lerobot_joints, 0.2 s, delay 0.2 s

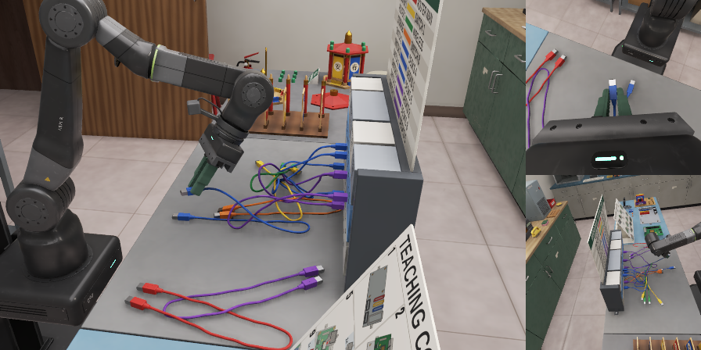R joints -9 27 78 -10 107 161, 445 -46 105, -49 -25 -84, -46 89 1, 13. Torso joints 253. Base. Camera 699 -855 591, -13 87 -48, 99 14 0
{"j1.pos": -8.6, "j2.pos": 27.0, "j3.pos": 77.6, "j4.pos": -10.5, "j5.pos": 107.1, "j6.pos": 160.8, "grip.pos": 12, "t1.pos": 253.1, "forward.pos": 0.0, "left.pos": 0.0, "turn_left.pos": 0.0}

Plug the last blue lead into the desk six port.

{"j1.pos": -14.8, "j2.pos": 24.1, "j3.pos": 79.6, "j4.pos": -23.0, "j5.pos": 100.5, "j6.pos": 135.7, "grip.pos": 0, "t1.pos": 253.1, "forward.pos": -0.1, "left.pos": 0.0, "turn_left.pos": 0.0}
